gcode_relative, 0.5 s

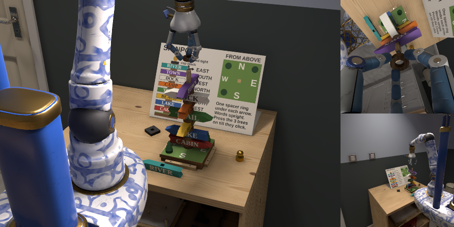R 478 -96 1133, 2 -4 -100, 50 -86 4, 30, tips 0 -20 144, 23 10 145, -23 10 145. Base. Camera -704 -517 1666, 80 32 -51, 37 -93 -2

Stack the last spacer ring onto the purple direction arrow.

G91 G1 X0.6 Y0.0 Z-45.6 A0.0 B0.0 C0.0 S15.3
